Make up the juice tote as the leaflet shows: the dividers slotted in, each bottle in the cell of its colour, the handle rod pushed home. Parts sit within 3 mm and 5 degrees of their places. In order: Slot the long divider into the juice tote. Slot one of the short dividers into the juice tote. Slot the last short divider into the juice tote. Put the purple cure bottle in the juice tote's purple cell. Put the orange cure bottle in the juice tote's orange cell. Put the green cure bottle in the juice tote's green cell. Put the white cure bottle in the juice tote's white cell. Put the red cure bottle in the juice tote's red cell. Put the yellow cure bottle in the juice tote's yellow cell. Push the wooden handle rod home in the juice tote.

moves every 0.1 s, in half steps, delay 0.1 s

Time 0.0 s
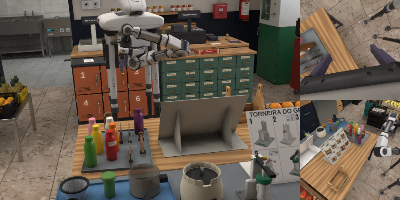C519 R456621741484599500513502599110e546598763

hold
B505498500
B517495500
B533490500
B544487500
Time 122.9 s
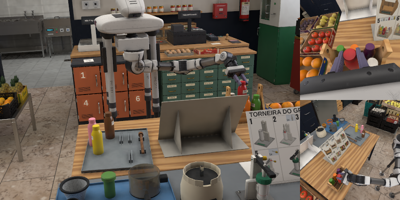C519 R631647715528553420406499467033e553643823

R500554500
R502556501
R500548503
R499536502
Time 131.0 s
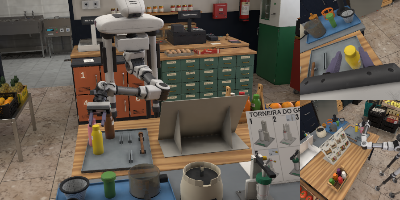C519 R430662616495554416400499505047e510649708

R499510483
R498506490
hold
hold
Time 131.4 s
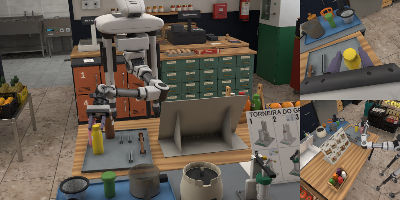C519 R430663614495554416400499505047e509649708

R502500501500500500460
R503500500500500500460
R500500500500500500460
R500500500500500500463
hold
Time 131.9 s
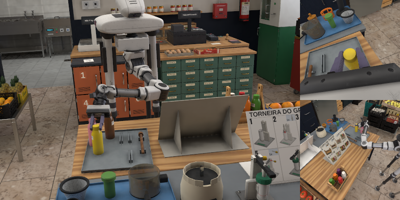C519 R430663614495554416400499505033e509649708

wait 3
R500490500
R500480500
R500458500
R502444501
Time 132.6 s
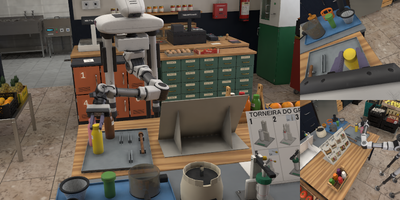C519 R430661614495554416400499505033e509647707

R509430505
R519424511498496499500
R535424517498492499500
R550430524499490502500
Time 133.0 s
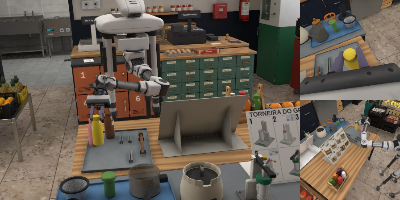C519 R433647615496554416400499504033e511640707

R571446531499488502500
R586458538500486500500
R597470546500482500500
R605476549500480500500
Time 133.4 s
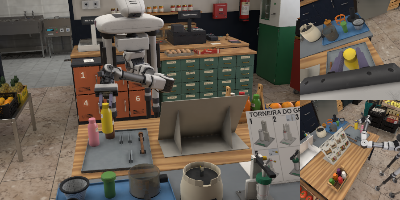C519 R448636622504554416400499495033e521637712

R609480550500480500500
R611480549500480500500
R609482550500480500500e564496557
R609482550500480500500
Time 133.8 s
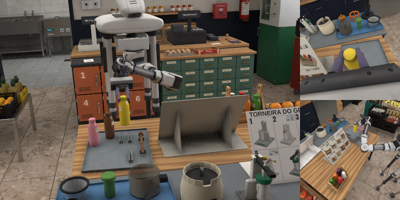C519 R470632633515554417402499481033e534637723

R609480550500480500500
R609480550500480500500e560470572
R609482550500480500500e560470577
R608480552500480500500e553484576
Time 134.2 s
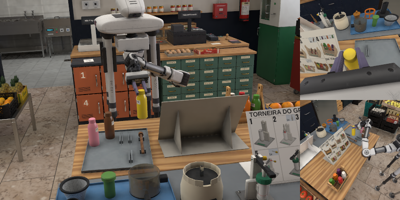C519 R492628644527553420405499468033e547633737

R608482552500480500500e543500573
R609478550500480500500
R608480552500480500500
R608480552500480500500
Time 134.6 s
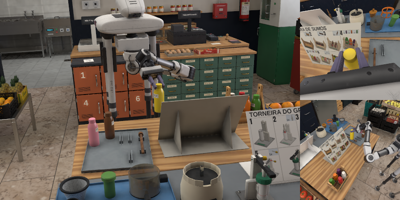C519 R514625655537554424411499455033e555634753

R608480549500480500500
R608480549500482500500
R608480552498482499500
R608480552498480499500
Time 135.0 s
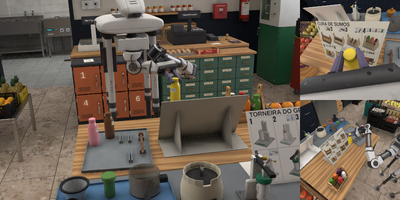C519 R536621665547554430417499444033e559635768

R608480552500480500500
R606480551500480500500
R605480552500480500500
R605478552500480500500
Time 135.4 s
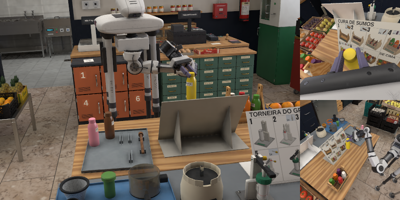C519 R558617676556553437426499433033e561635781

R608478552500480500500
R608478552500480500500
R606480551500482500500
R605480552500482500500
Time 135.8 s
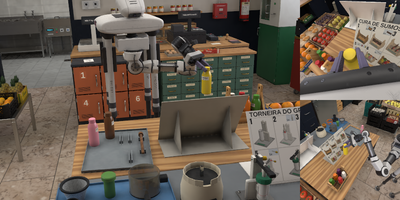C519 R580613687564554446436499423033e561635790

R607480554498480499500
R605478552498480499500
R605478552500480500500
R605478552500480500500
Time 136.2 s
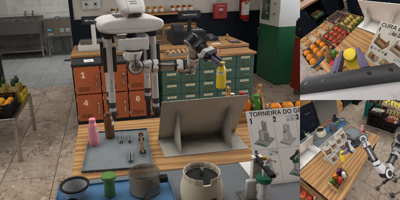C519 R602609698571554455447499415033e561633796

R605480552500480500500
R605480552501482498500
R604480551501482498500
R602484550498482499500
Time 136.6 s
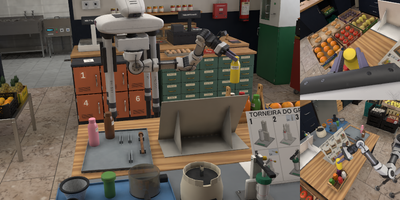C519 R624605709576554465459499409033e561628798

R590496545498482499500
R577514539500484500500
R561538530500488500500
R546558520500492500500
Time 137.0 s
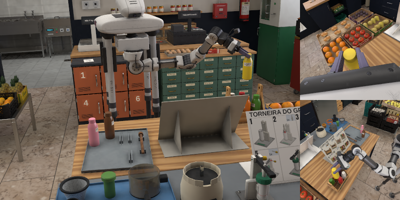C519 R642606718580554474470499405033e561628798

R529582512
R513596506500498500500
R504604501
R500596500
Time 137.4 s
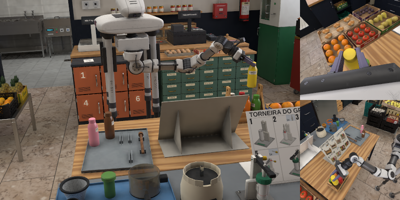C519 R647623720581554476473499404033e559640801

R498582499
R497564500
R499544502
R500526500
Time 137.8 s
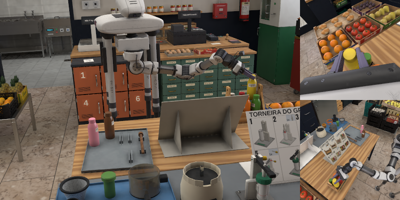C519 R647640720581554477473499404033e557648803

R498512499
hold
hold
hold
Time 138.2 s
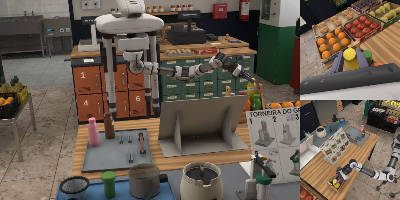C519 R647642720581554477473499404033e557650803

R500500500
R503504500
R503514500
R501524498
R500538500
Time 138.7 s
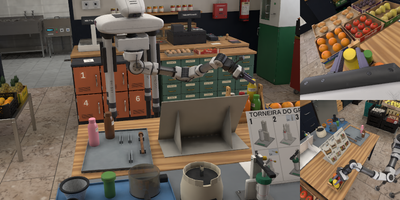C519 R648645720581554477473499404033e557651803

R500548500500500497500
R500554500
R500556500500500500500
R500548500
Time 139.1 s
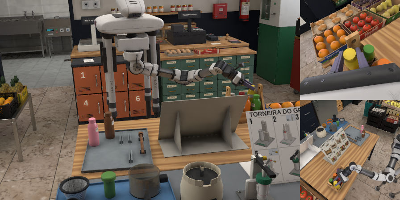C519 R648656720581553477473499404033e554658804

R499538502
R499522502
R500512500
R500504500
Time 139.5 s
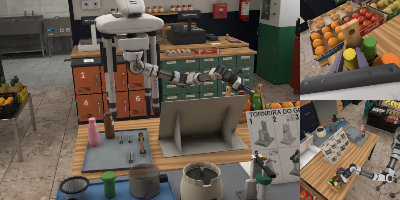C519 R648662720581554477473499404033e553661804

hold
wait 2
R500498500500500500514
R500498500500500500511
hold
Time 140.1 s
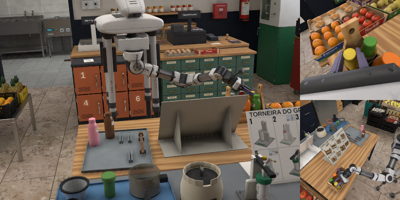C519 R648662720581554477473499404033e553661804

hold
hold
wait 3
R493496502
R484488507
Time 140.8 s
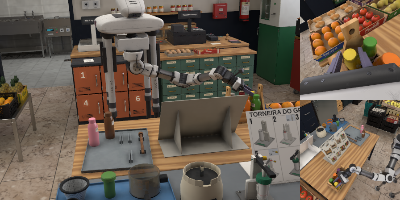C519 R648662720581554477473499404044e553661805

R470478511
R456470515
R439460519
R425450520
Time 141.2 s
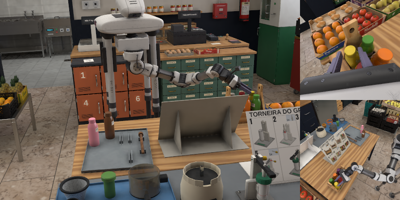C519 R641657723581554477473499404044e552662809

R414444524e493490536
R405444522
R402452517500504503500
R401464505502508504500
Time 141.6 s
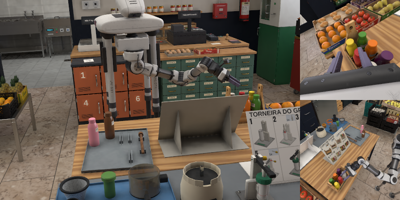C519 R622646727581553476473499404044e550660815

R398480490503514505500
R396494477504518508500
R395508463502522510500e501498498
R393520454505526510500e506478505
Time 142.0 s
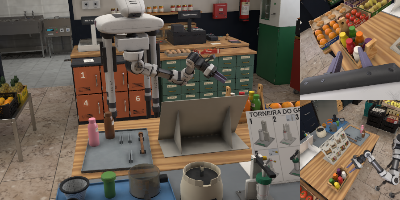C519 R601642724576557469462499407044e550660816

R392528448507528511500e510476498
R391532447507528511500
R390532444507530511500
R390532444507530511500
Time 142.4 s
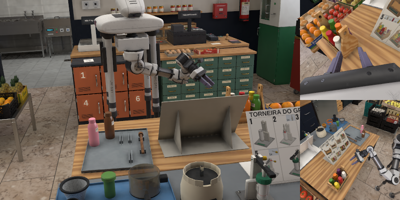C519 R579648714565563458446500416044e551659814

R389530445507530511500
R389530445508530509500
R391530447509530508500
R391532447509528508500e513494441
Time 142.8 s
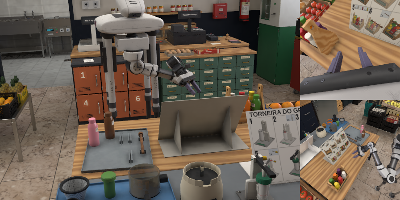C519 R557654702551569449429500430044e554660803

R391530447509528508500e521468444
R389530448509530508500e519464440
R391530450509530508500
R391530450509530508500
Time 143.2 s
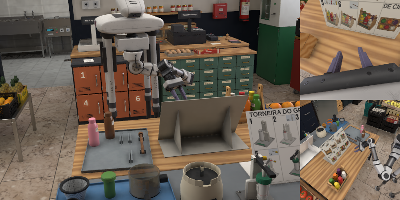C519 R534660691536575445416500445044e557655790

R391530450510530506500
R391530450512528505500
R391528452510528503500
R392530451510528503500
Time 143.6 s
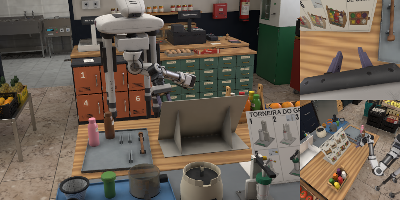C519 R512666680522580445407501463044e556654771

R395532451510528503500
R399534452510528503500
R412538455509524502500
R430538456506520502500
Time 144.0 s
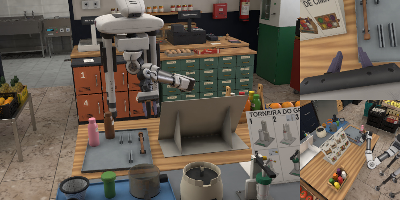C519 R491673670510585448402501482044e551654753

R450538463504514501500
R465532470503510503500
R480526480502506501500
R493520486
